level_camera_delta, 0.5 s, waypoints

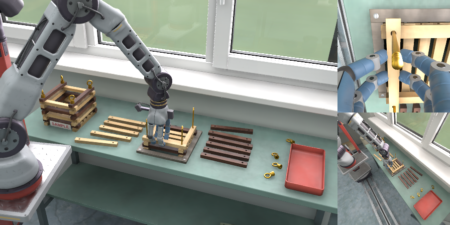R -34 808 1148, 1 100 2, 33 -2 94, 12, tips 19 -14 146, 18 14 146, -18 13 146, -18 -15 145. Base. Camera 1584, 0 52 86, 100 0 0

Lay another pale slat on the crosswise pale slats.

R500500500500500500505t500498500i500503501m500502499r500497500 B500500500
